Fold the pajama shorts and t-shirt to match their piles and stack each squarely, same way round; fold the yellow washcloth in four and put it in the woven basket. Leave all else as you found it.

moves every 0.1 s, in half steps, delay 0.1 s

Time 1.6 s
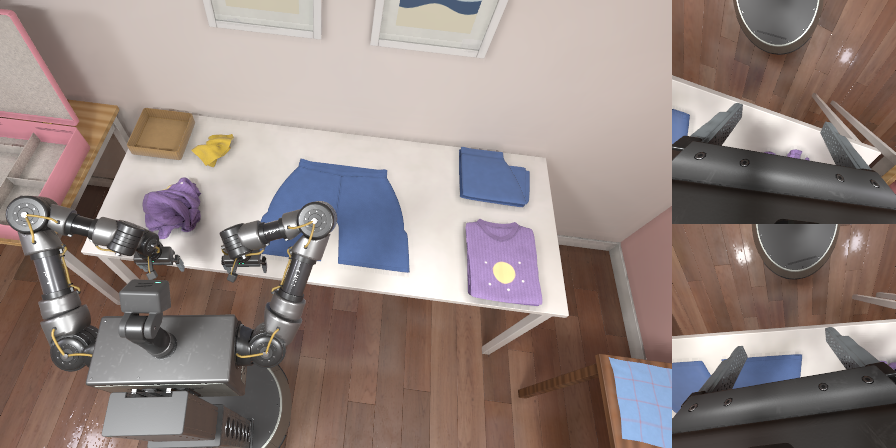C561 R435841392500600500400500497110e495753394 L364845393500600500400500497110e305756394

hold
B504500498
B515500494
B529500489
B543499484
B553499479
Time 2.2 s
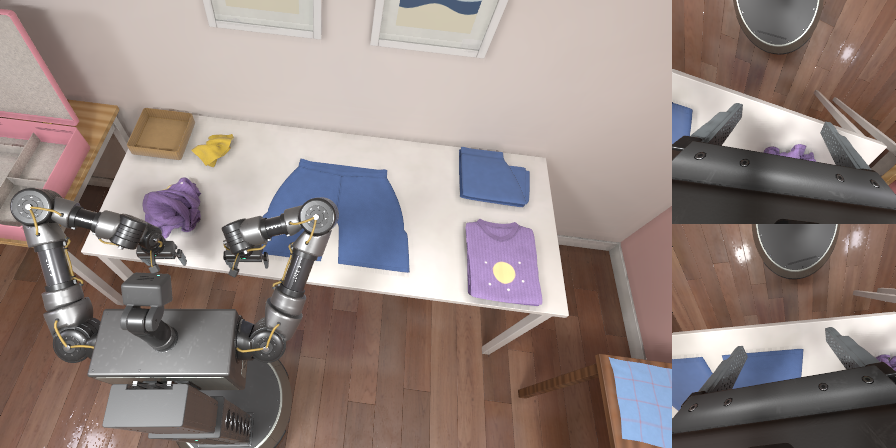C561 R437840398500600501400500499110e496753398 L366845401500600501400500499110e307756402

B560499477
B561499477
B560499476
B554499478
B545499482
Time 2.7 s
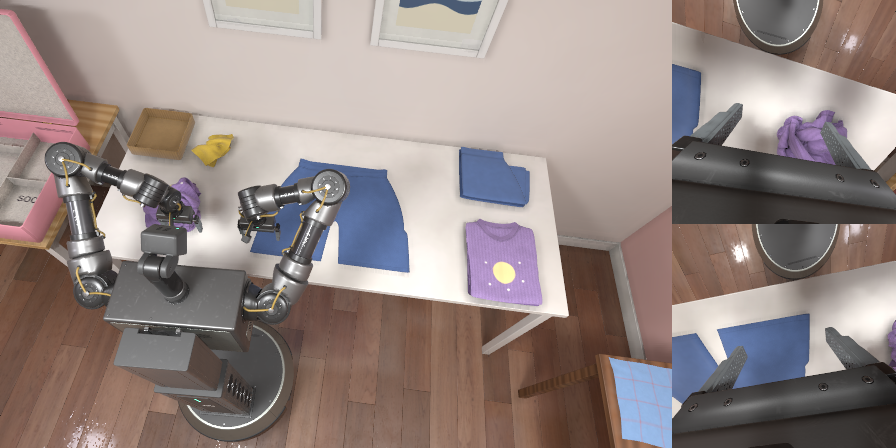C561 R446841429500600500400500509110e506753424 L376845439500600500400500508110e317756446

B533499488
B519500494
B506500496
B500500489
B499500475
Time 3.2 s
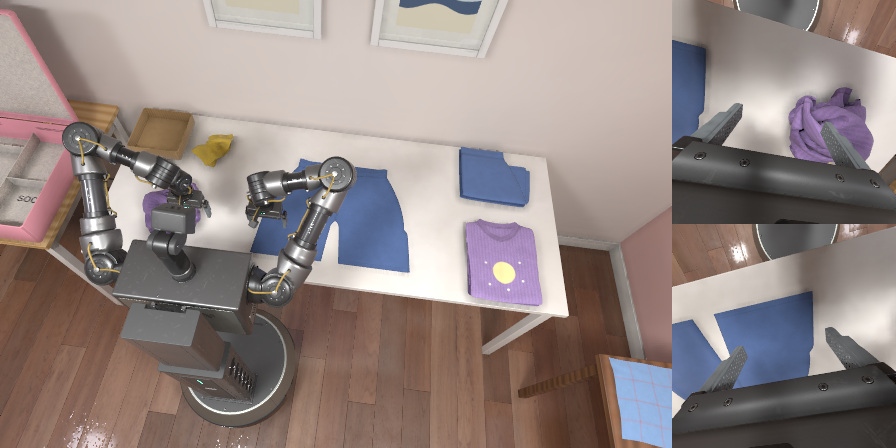C561 R449841437500600500401500512110e509753430 L379845449500600500401500511110e321756457

B499500461
R506502503 L506502503 B500500450
B500500440
B500500432
R500498496 L500498498 B500500427
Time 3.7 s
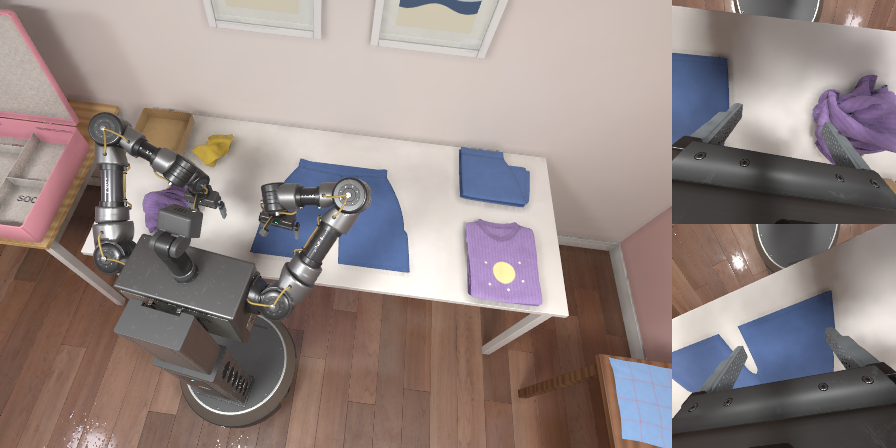C561 R465841425500600500405500531110e522753407 L399845450500600500405500530110e343756470

B500500422
B500500422
B500500422
R500500498 B500500426
B500500431
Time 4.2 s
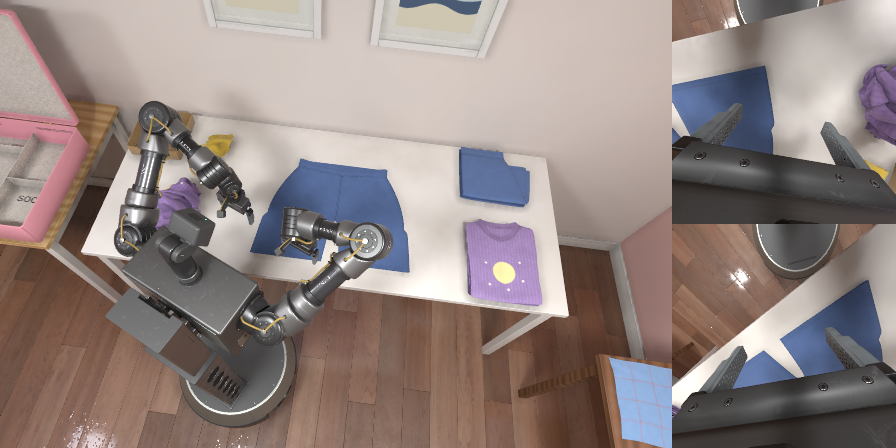C561 R481841406500600500416500554110e531753377 L423845447500600500416500554110e371756480

B500500440
R498500502 B500500449
B500500462
B500500474
L496500500 B500500487
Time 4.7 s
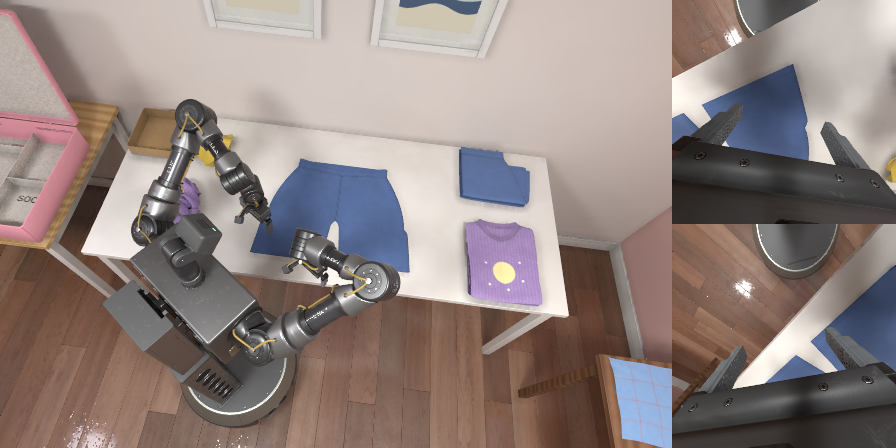C561 R490841389500600500428500569110e533753348 L441845441500600500428500569110e400756483

R496500502
hold
hold
hold
hold
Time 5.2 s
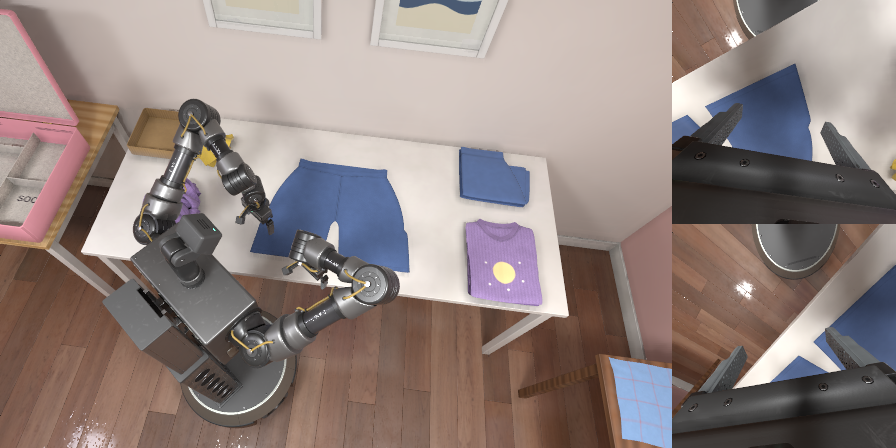C561 R489841389500600500428500570110e533753347 L441845441500600500428500570110e401756483

R496502504500506500460 L503500506500492500460
R493504509500512500460 L504502514500484500460
R490506515500518500460 L505504524500474500460
R486508520500522500460 L508506531500466500460
R484508522500526500468 L510506533500462500470
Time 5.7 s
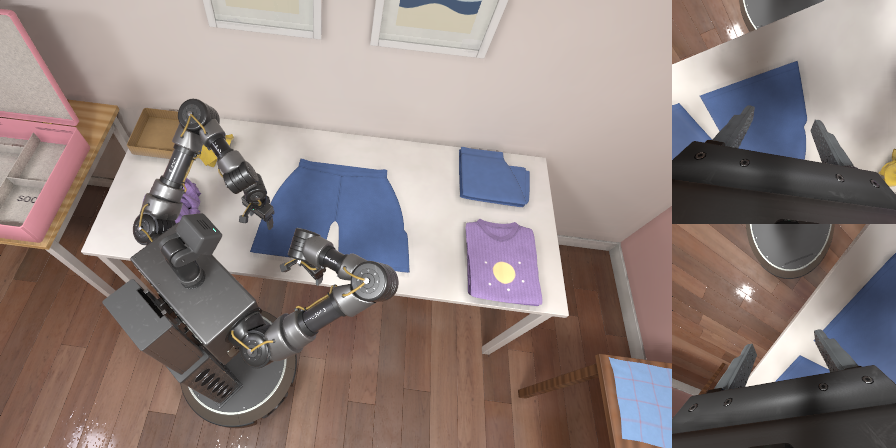C561 R488842391500600500436500577070e532754351 L443846444500600500418500557066e400757485

R484508522500528500500 L510506533500460500500
R484508522500528500500 L510506533500462500500
R484508520500526500500 L510506533500462500500e491504507
R484508520500526500500 L510506533500460500500e490494501
R486508522500526500500 L510504533502460500500e489486495
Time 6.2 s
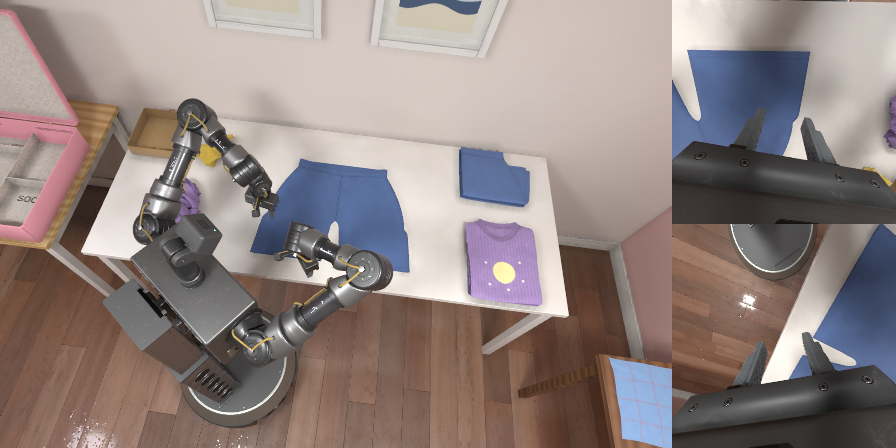C561 R484844397500600500456500590050e529755359 L445847453500600500403500526050e397759487

R484510522500528500500 L510504531502462500500e492494499
R484510522502528500500 L510504533500462500500e493502505
R484508522502526500500 L510506533500462500500
R486508522500526500500 L510506533500462500500
R484508520500526500500 L510506533500460500500
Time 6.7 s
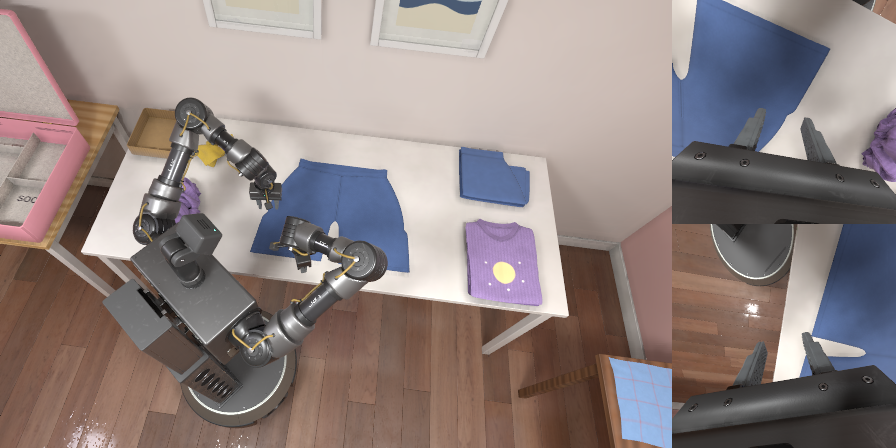C561 R481846402500600500476500597050e526756364 L448848460500600500400500497050e396759488

R484508520500528500500 L508506533500460500500
R484508522500526500500 L510506533502462500500
R486508522500526500500 L510506531502462500500
R486508522500526500500e484502520 L510506531500462500500
R484508522502528500500 L510506533500460500500
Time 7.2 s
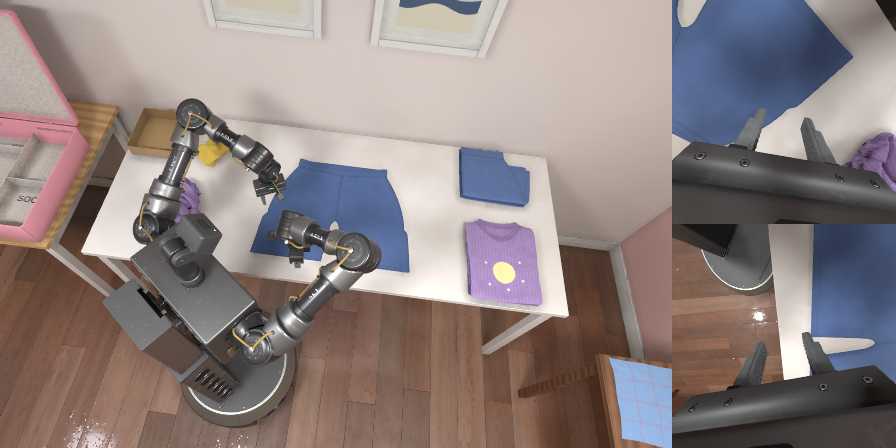C561 R477848407500600500499500600050e523757371 L450850468500600500407500463050e396762490

R484508522502528500500 L510504533500462500500
R482508522500526500500 L510504533502462500500e500494498
R484510520500526500500 L510506533502462500500e499486494
R484510520500526500500 L510506533502460498500e503490494
R486508520500528500500 L510506533500460498500e500504502
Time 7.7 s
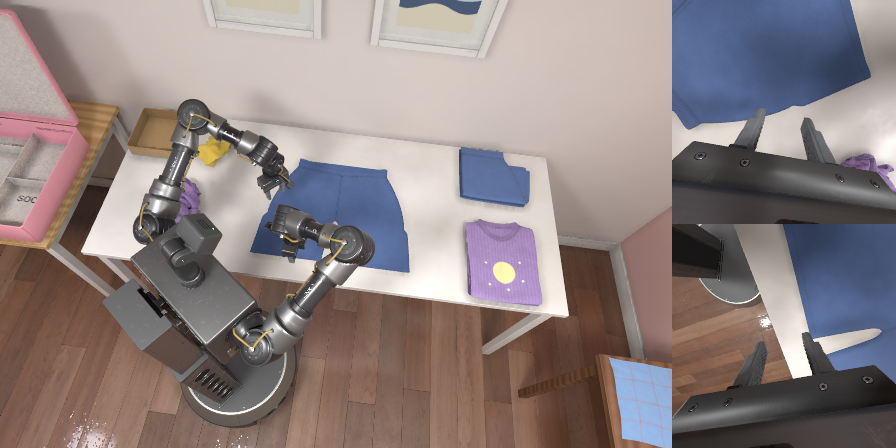C561 R473851413500600500525500597050e518759378 L453852477500600500427500432050e396762490

R484508522500528500500 L510504533500462500500
R484508522500528500500 L510506533500462500500
R484510522500526500500 L510506533500462500500
R484510518502526500500 L512508533502460498500
R480512515502524500500 L516510532502460496500
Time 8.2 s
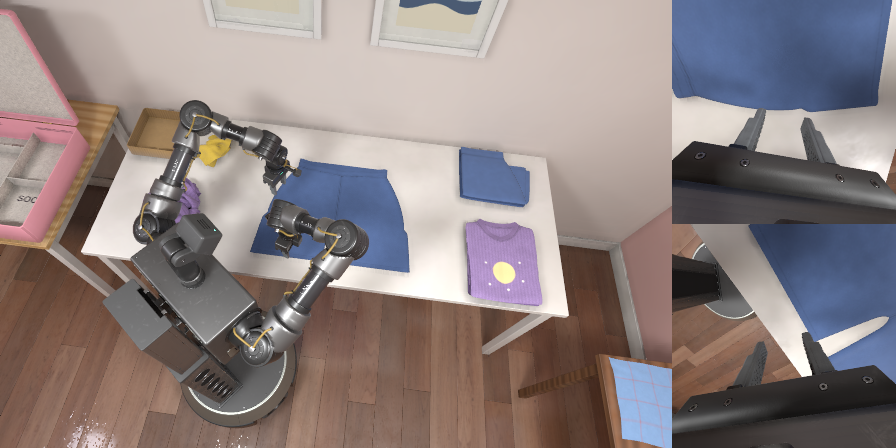C561 R469853418500600499545500589050e515761382 L455853485500600500450500413050e396765491

R479512513500524500500 L518514532504462496500
R477514513500524500500 L520514534504462496500
R479514513500524500500 L520514534503462494500
R477516513500524502500 L520514534503462494500
R477514511500524502500 L518514534503462494500
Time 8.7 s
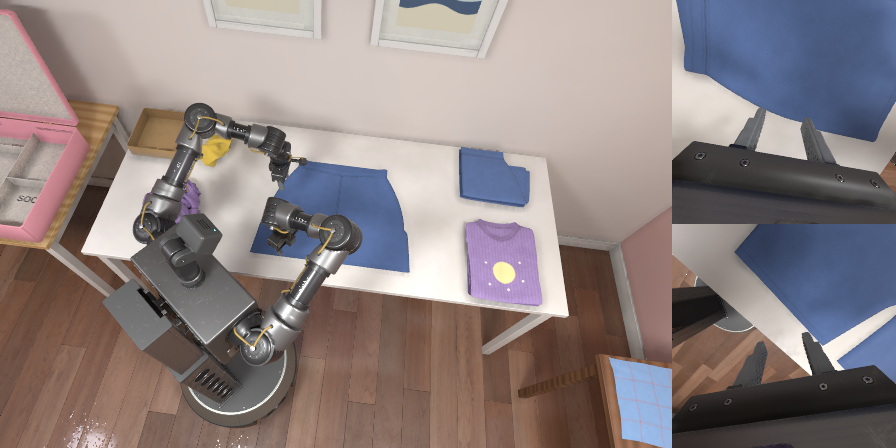C561 R464856421500600500563500578050e511764388 L460856493504600502482503402050e398769492

R477514511502524500500 L518514532504462496500
R479514511502526500500 L518516532504462496500
R479514513500526500500 L520514534505462493500
R477514513500524500500 L520516534503462494500
R477514513500524500500 L520514534503462494500
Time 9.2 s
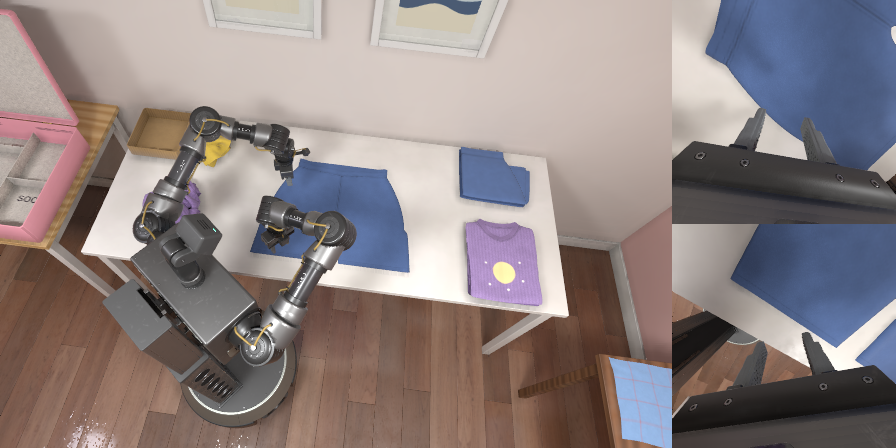C561 R459860424500600500578500562050e508768392 L465860502507600507515506401050e400774493

R477516511500524500500 L518514534504462496500
R479516511500524500500 L518514534504462496500
R479514511500524500500 L518514534503462494500
R479514513500524500500 L518514534505462493500
R477514513500524500500 L518514534505462493500
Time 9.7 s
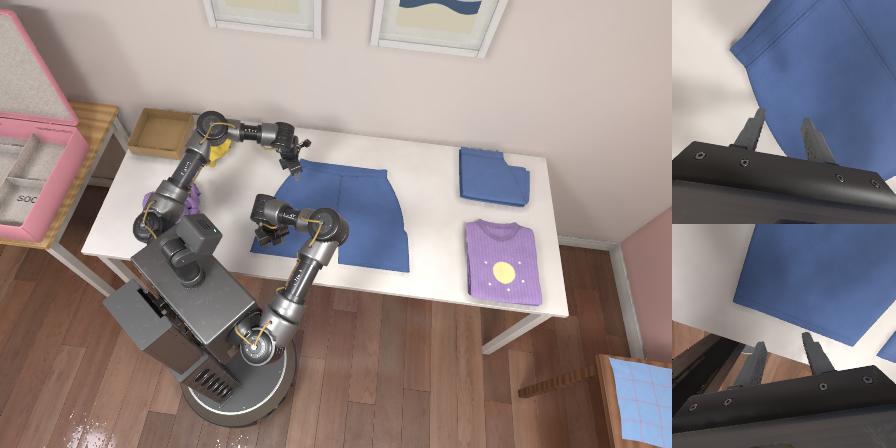C561 R453864428500600500590500543050e502773398 L470864511509599512550506414050e405780493

R477514511500524500500 L518514532504462496500
R479514511502524500500 L518514532504462496500
R479514511502524500500e478510515 L520514534503462494500
R479514511500526500500e478510515 L518516534503462494500
R477514513500524500500 L516514534503462494500
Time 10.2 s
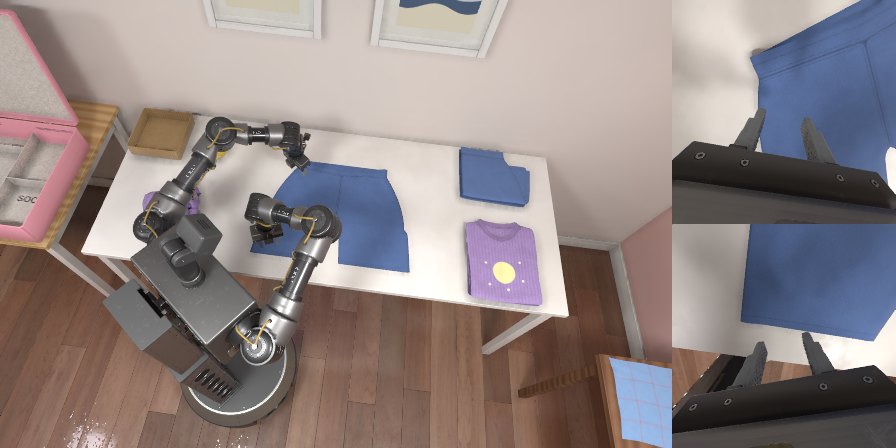C561 R447868430500600500597500523050e497776402 L474868520508598517576505435050e412786491

R477516511500524500500 L518514532504462496500
R479516511500524500500 L518514534504462496500
R479514511500524500500 L520514532505462493500
R479514513500524500500 L518514534505462493500
R477514513500524500500 L516514534504462496500
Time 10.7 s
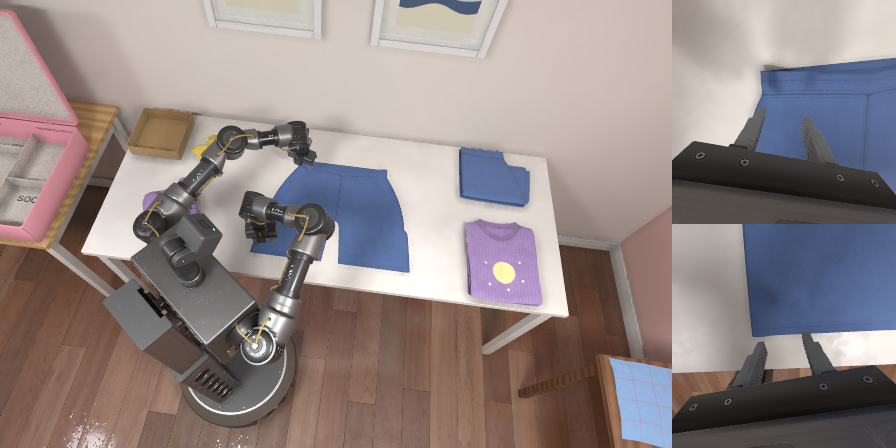C561 R442871433500600500600500502050e492780406 L479871528506597523593502464050e420792487

R477514513502524500500 L516514534504464496500
R483512508502520500500 L515512526504468496500
R489508505500514500500 L510508519504478496500
R492504503500508500500 L505504509502488498500
hold
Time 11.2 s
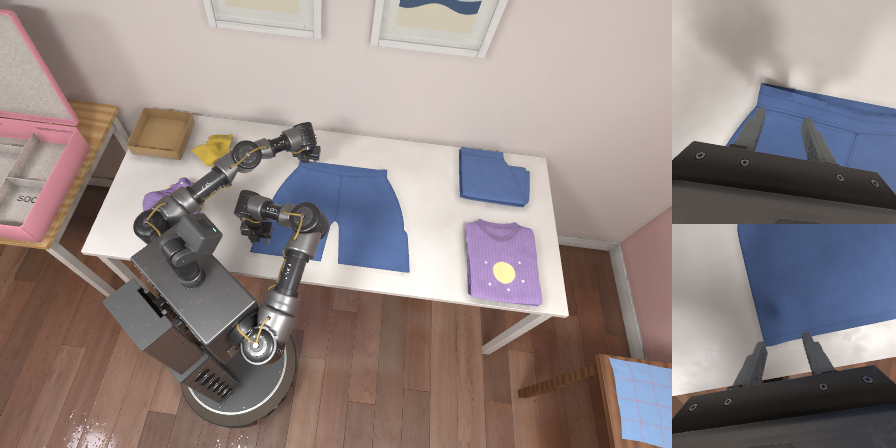C561 R438874436500600500599500487050e488783408 L482874534504597525599500485050e430799480

hold
hold
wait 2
R500518500 L496514504
R502534502 L493530509
R502546504 L491542511
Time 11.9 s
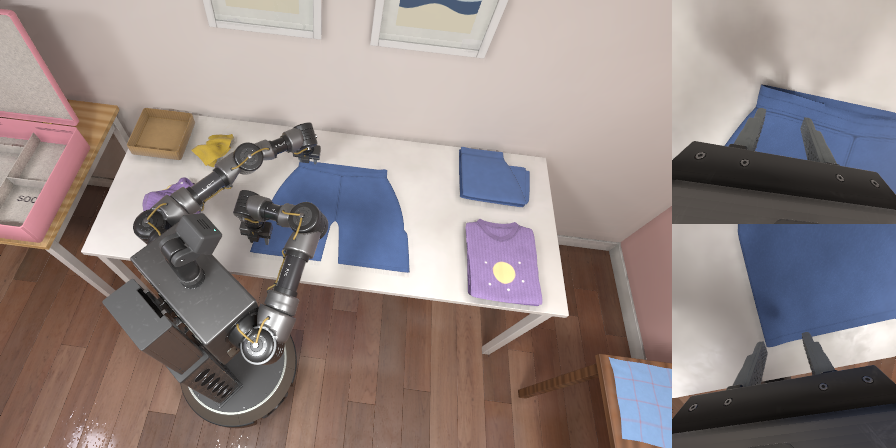C561 R438876436500600500599500486050e488786409 L481876535504597526599500486050e432802479

R500542504 L493540513
R500528502 L495526507
hold
L500498500
hold
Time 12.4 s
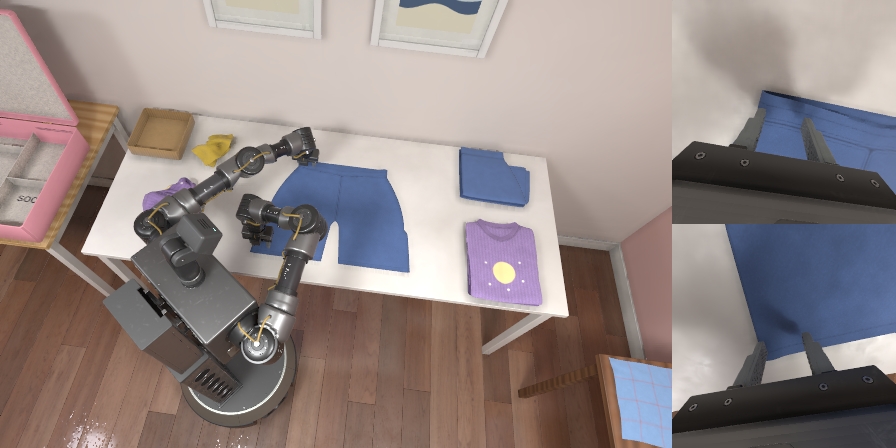C561 R438883436500600500599500486050e487790410 L480882537504597525599500486050e431806479

R500500500
hold
hold
R500502500 L498502500
R500504500 L500504500
R500508500 L500508500
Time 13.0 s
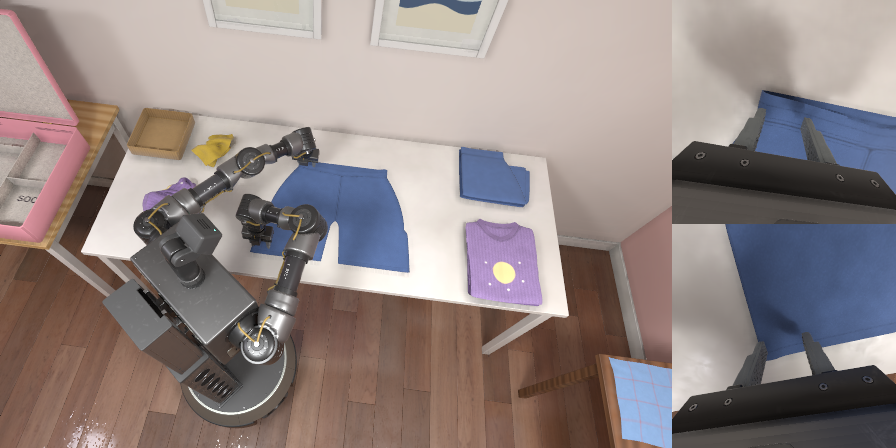C561 R438883436500600500599500486050e487790410 L480882537504597525599500486050e432806479

R500508500 L500508500
R500508500 L500508500
R498508500 L500508500
R498508498 L500508500
R500508498 L500508500
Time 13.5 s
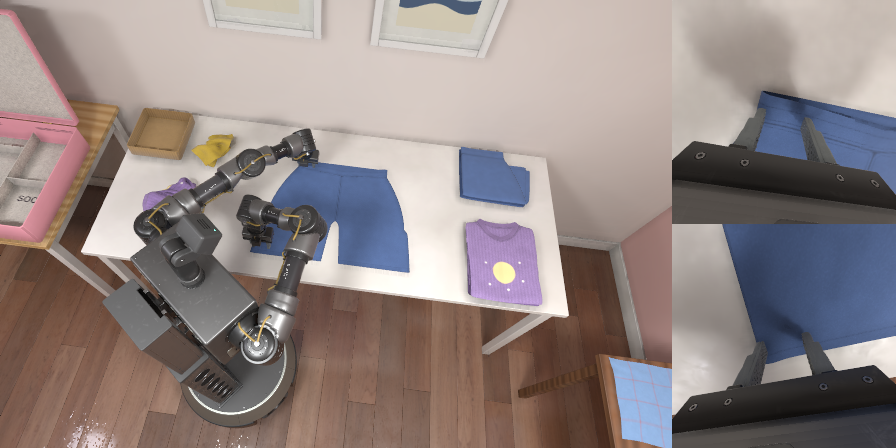C561 R438885436500600500599500486050e487792410 L480884537504597525599500486050e432808478

R500508500 L500508500
R500508500 L500508500
R498508500 L500508500
R500508500 L500508500500500502500
R500500500 L500500500500500500500
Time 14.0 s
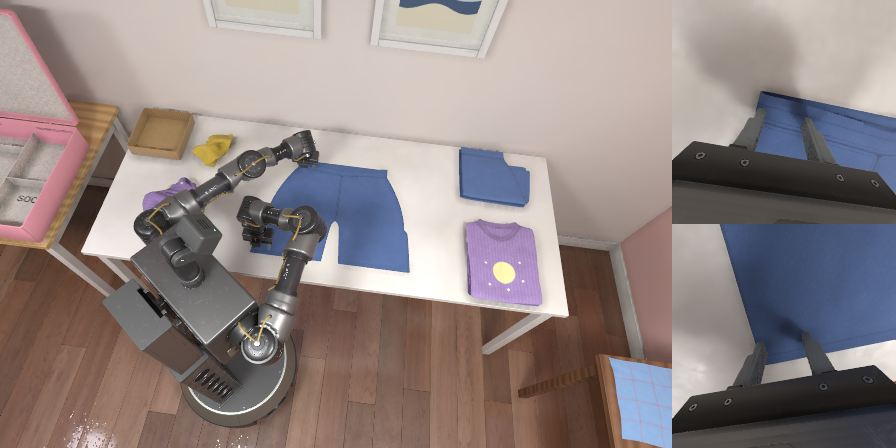C561 R438887436500600500599500486050e487793410 L480886537504597526599500486050e433809478

L500500500500500500500
L500500500
hold
hold
hold
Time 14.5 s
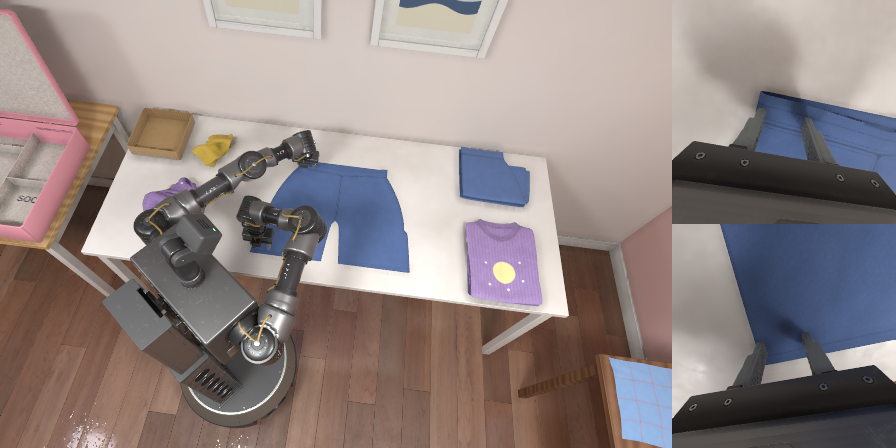C561 R438887436500600500599500486050e487793410 L480886537504597526599500486050e433809477

hold
L500502500
R500502498 L500504500
R500504500
R500504500498500502500 L500504500
R500504500 L500506502
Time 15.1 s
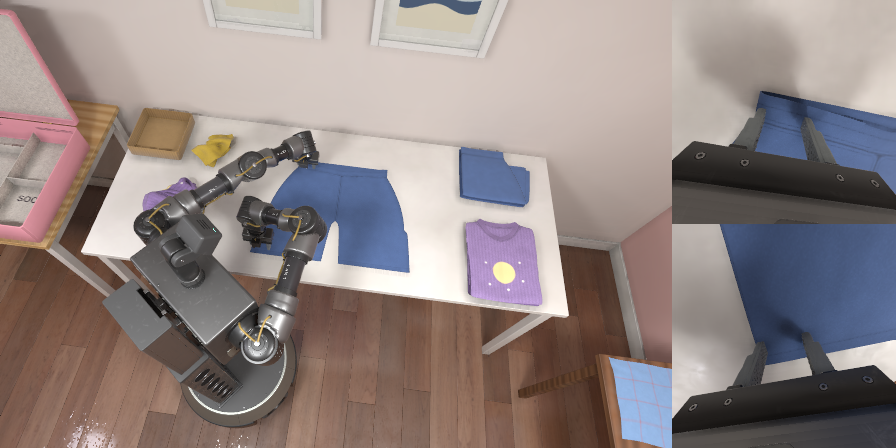C561 R438887436500600500599500486050e487793410 L480886537504597526599500486050e433810477

hold
R500504500500500500500
hold
hold
R500504500500500500490 L500506500500500502490
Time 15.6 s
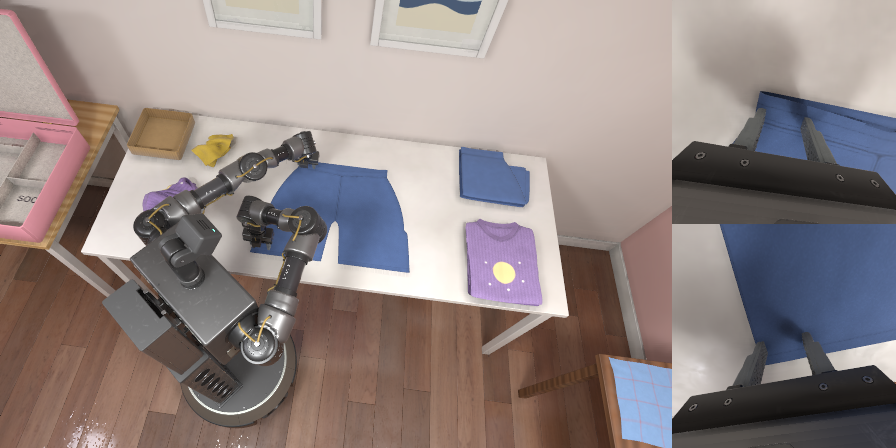C561 R438887436500600500599500487050e487793410 L480886537504597526599500486050e434810477

R500504500500500500490 L500506500500500502490
R500506500500500500490 L500506502500500500490
R500506500500500500490 L498506502500500500490
R500504500498500500490 L498506502500500500490
R498504500498500502490 L498508502500500500490
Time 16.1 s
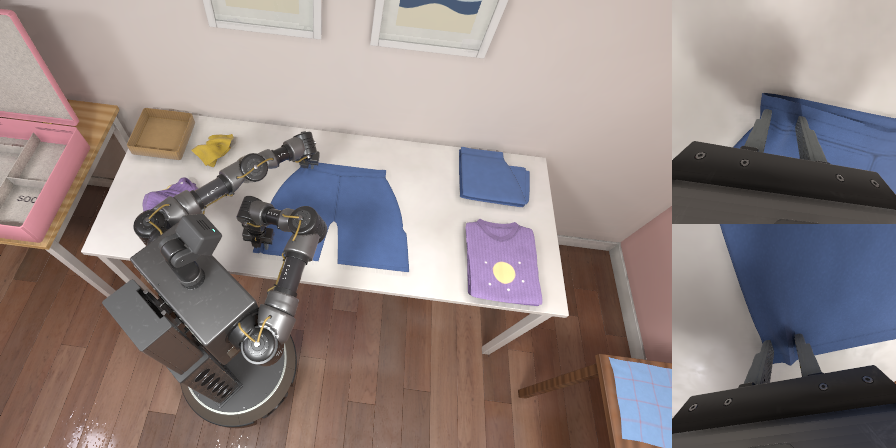C561 R438887436500600500599500487029e487793410 L480886537503597526599500486031e434810476

R500506500500500502490 L498506502500500500490
R500506500500500500490 L498506502500498500490
R500504500500500500490 L498508502500498500490
R498504500498500500493 L498508502500500500492
R498506500500500500494 L498506502500500502493
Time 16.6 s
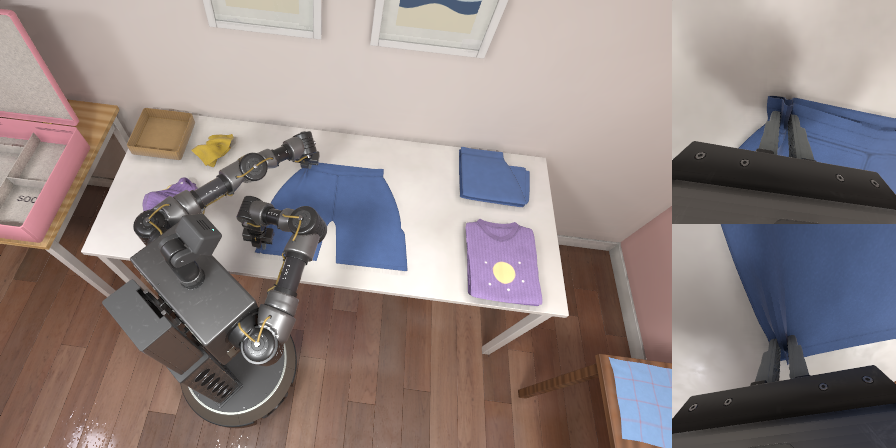C561 R438887436500600500599500487011e487793410 L480886537504596526599500487009e434810477

R498506500500500500495 L498508502500500502495
R500506500500500502495 L500508502500500500500
R500506500498500502495
hold
L500506502
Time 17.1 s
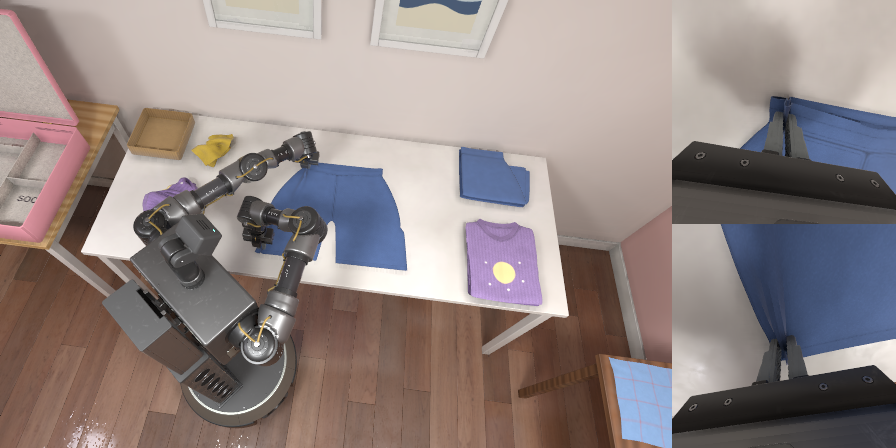C561 R438887436500600500599500487010e487793410 L480886537503596526599500486006e434810476

R498504500
hold
R498506500
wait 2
L498508502
hold
R500504500
L500506502
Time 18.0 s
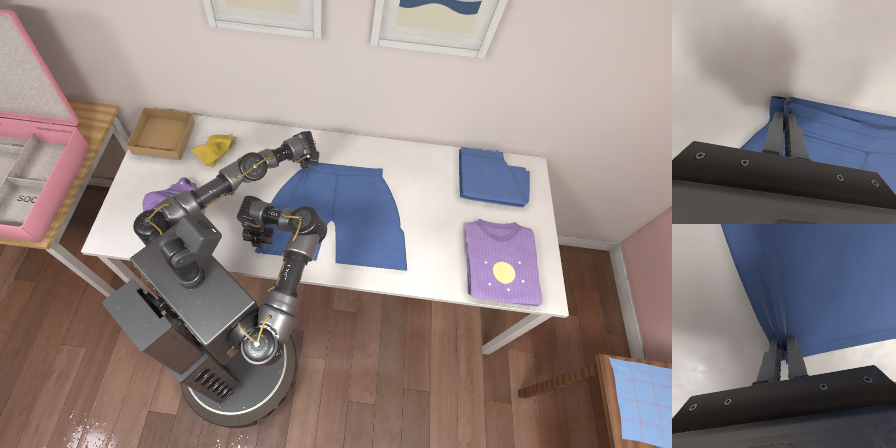C561 R438887436500600500599500487010e487793410 L480886537503596526599500486006e434810477

R500506500
L500508502
hold
hold
hold
R502492500 L502498502
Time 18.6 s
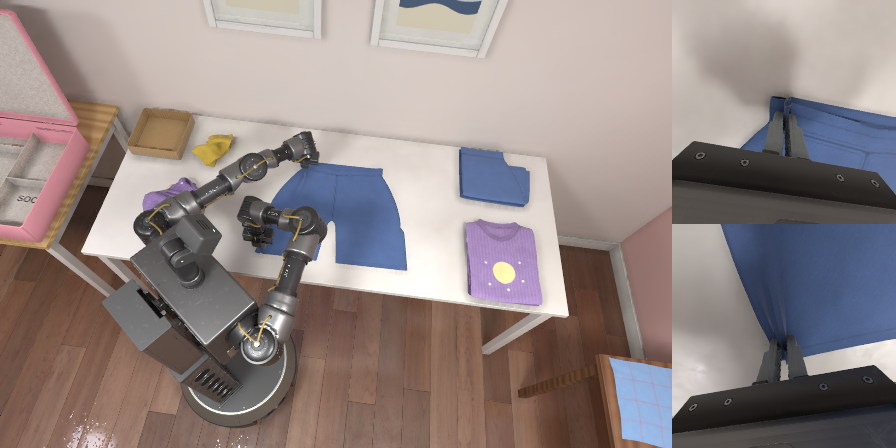C561 R438887436500600500599500487010e487793410 L480886537503596526599500486006e434810476

R504476500 L504488502502500498500
R508454499 L508472501504500496500
R512440497500502498500 L510458499505502493500
R520434496 L514454496505502493500
R528436495500500500500e519440478 L518460498505500493500
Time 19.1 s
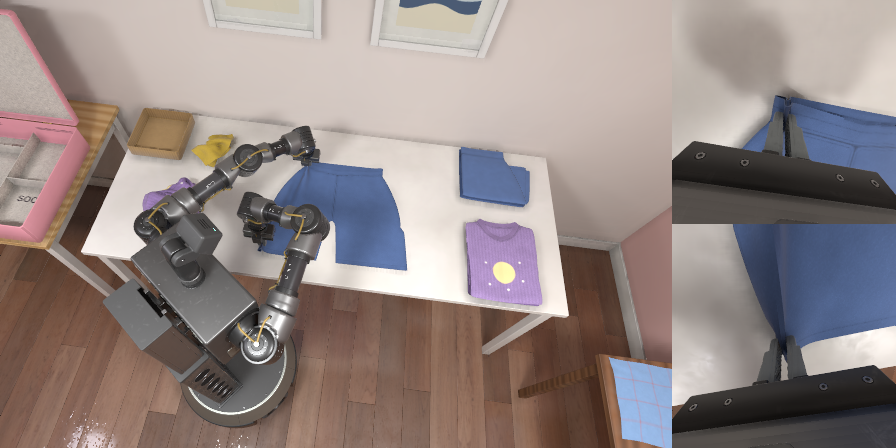C561 R440878436500600500599500486009e489788409 L482881536506596528599498486006e430805480

R534438498e521430471 L522466499505500493500
R538438498e521434469 L524470499505500493500
R536438496 L522468499505500493500
R534440494 L520468498505500493500
R534440496 L520468498505502493500
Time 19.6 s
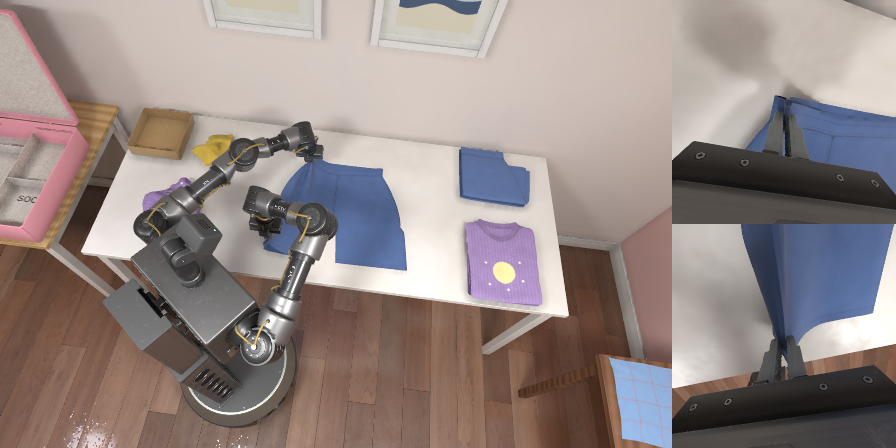C561 R448862435500600500599500486009e495773402 L487872536511594532599493486006e428799482

R538442498 L520470498505502493500
R546450497e520446461 L520476500503502494500
R554458494e521446459 L520484498503500494500
R560462493 L520488498503500494500
R562462493 L520490498505500491500
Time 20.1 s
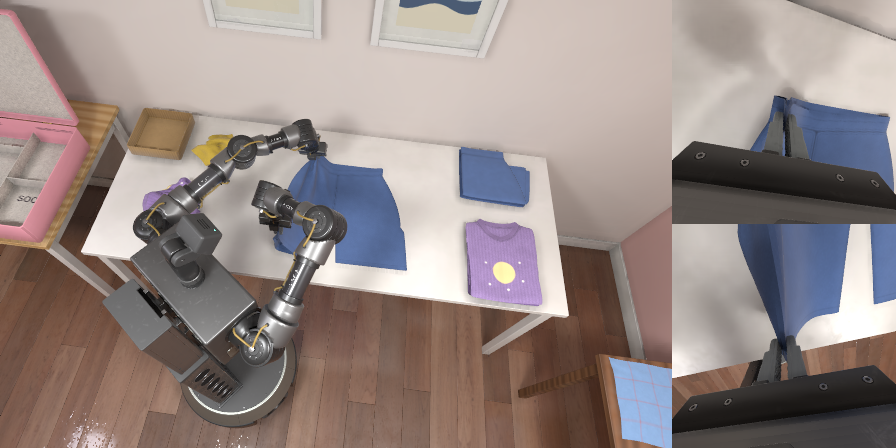C561 R460850434500600500599500486009e500761393 L492866535517592535598488484006e428795482

R560462493 L520490498505502491500
R558462495 L518490498503502492500
R558462495 L518488498503502494500
R560464493 L520488498503500494500
R564468492 L522488497505500493500
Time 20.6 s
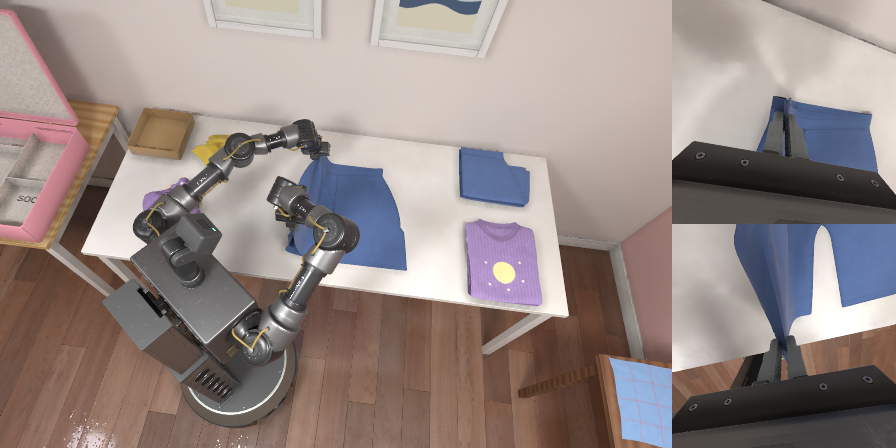C561 R474840433500600500599500486009e508755384 L497864535523590538597483483006e426794483

R564476492 L522490499505500493500
R566484492 L520492500503502494500
R568490492 L522494499503502494500
R570494492 L522494497503502494500
R570494492 L524494497503500494500
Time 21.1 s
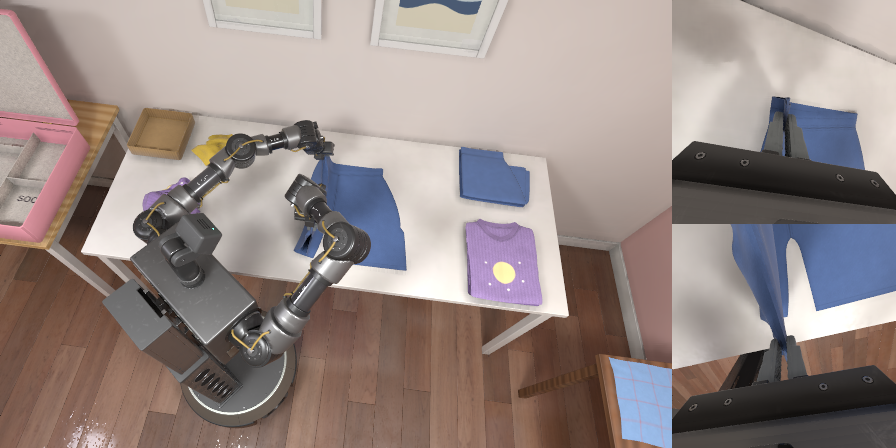C561 R493835431500600500599500486009e516752374 L502862534528587540596478481006e428794482

R570494492 L522492497
R570494492 L522492497504500496500
R570494492 L522494497504502496500
R567494490e512496478 L522494499503502494500
R555496491 L518494500
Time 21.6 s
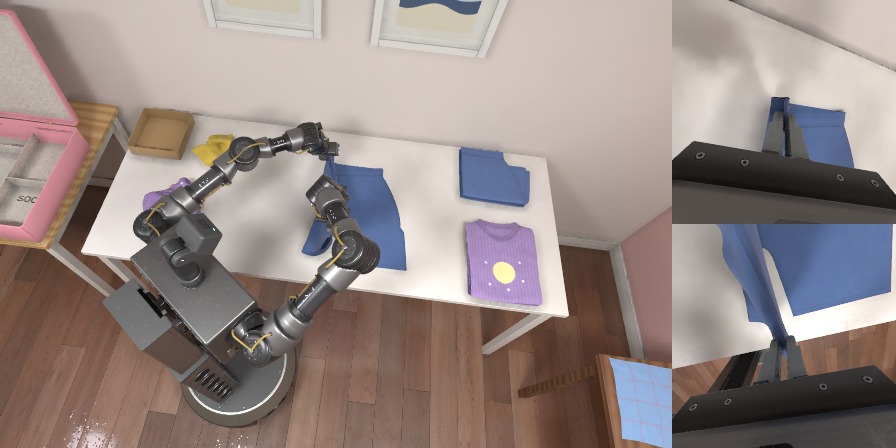C561 R508834429500600500599500486009e521753369 L508860533531585542595475480006e430795479

R542496495 L514496500502500496500
R522498497
L502500500
hold
R500498498
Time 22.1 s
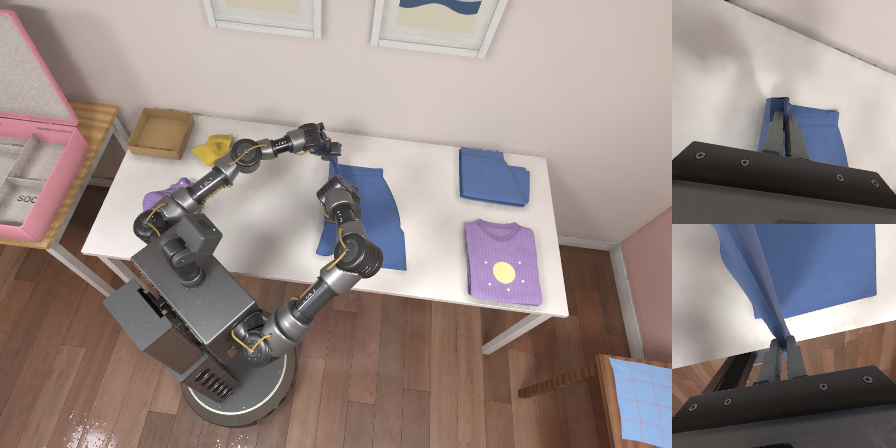C561 R515834428500600500599500486009e522752367 L510859533533584542594473480006e432795478

R500498498
hold
hold
hold
hold
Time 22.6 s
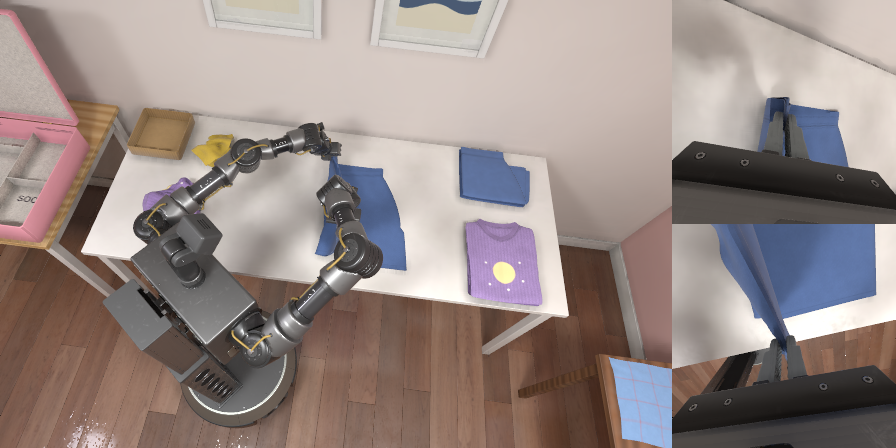C561 R516834428500600500599500486009e522752367 L510859533533584542594473480006e432795478

hold
hold
hold
hold
hold
hold
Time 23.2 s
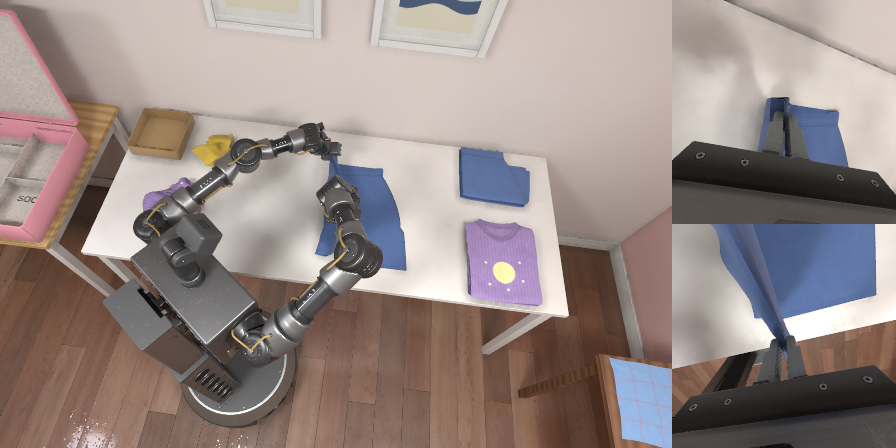C561 R516834428500600500599500486009e522752367 L510859533533584542594473480006e432795478

hold
hold
hold
R498498498 L498500500
R498498496 L498500498 B502500500
